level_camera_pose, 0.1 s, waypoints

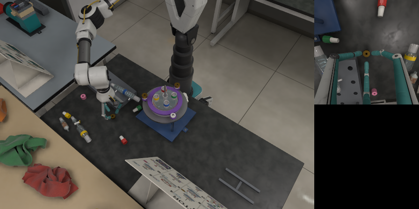R -262 1083 694, 0 100 0, -98 0 -22, 36, tips 0 -24 200, 21 12 199, -21 12 200. Base. Camera 1130, -2 82 57, 100 2 0
R435771423500600500402500478036t500500500i500500500m500500500 B500500500

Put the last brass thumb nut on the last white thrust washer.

R435776423500600499402500479036
